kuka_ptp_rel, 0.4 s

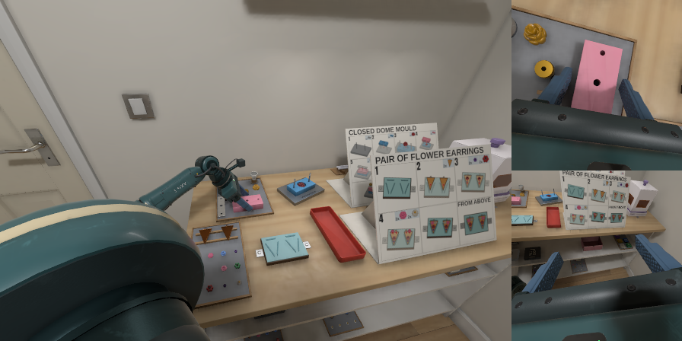R joints -18 50 76 138 -67 82 -32, 299 -342 1128, 77 54 -34, 63 -67 38, 110. L joints -4 57 16 96 -100 73 -39, 455 458 832, 50 -33 -80, -56 -83 0, 72. Torso joints 333. Base. Head 44 31. Camera 94 63 1285, 62 60 -51, 70 -72 0

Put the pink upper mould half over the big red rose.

L: PTP_REL {A1 0.26, A2 0.05, A3 -0.26, A4 -0.24, A5 0.15, A6 0.07, A7 -0.32}
L: GRIP(45.4)
